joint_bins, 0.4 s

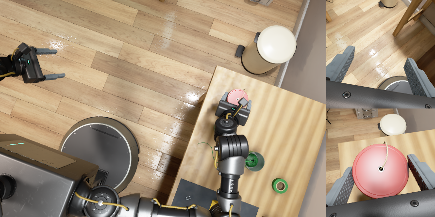R joints 70 83 -65 108 -57 -27 -79, 554 -583 966, 69 -17 -70, -3 -98 21, 83. L joints 119 35 -95 144 -58 -14 -27, 432 81 1066, 43 -51 -74, -77 -64 0, 80. Torso joints 679. Camera 354 -353 1957, 7 3 -100, 35 -94 0

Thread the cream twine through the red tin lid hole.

127 123 125 75 136 123 122 177 128 128 128 128 128 128 128 185 128
